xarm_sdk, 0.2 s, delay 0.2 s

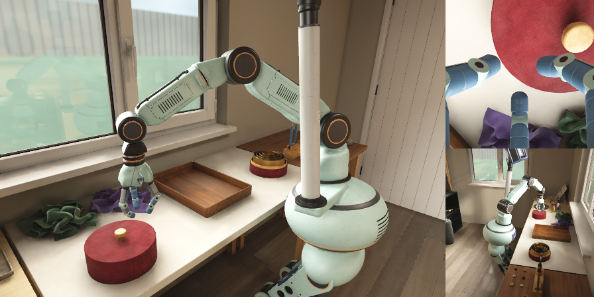R 271 550 136, 0 -1 -100, 73 68 -1, 38, tips 0 -28 146, 23 13 146, -23 13 146. Base. Camera -409 924 586, 64 -69 -33, -73 -69 2
arm.set_servo_cartesian([270.7, 550.2, 136.0, -179.5, 0.2, 133.1])
arm.set_gripper_position(225)
arm.move_thumb(0.0, -28.5, 146.0)
arm.move_index(22.6, 13.0, 145.8)
arm.move_middle(-22.6, 12.8, 145.7)
base.move(0.0, 0.0, 0.0)

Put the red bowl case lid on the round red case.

arm.set_servo_cartesian([265.2, 613.4, 126.4, -179.9, -0.1, 133.2])
arm.set_gripper_position(265)
arm.move_thumb(0.0, -30.3, 146.7)
arm.move_index(26.1, 15.1, 147.2)
arm.move_middle(-26.2, 14.9, 147.1)
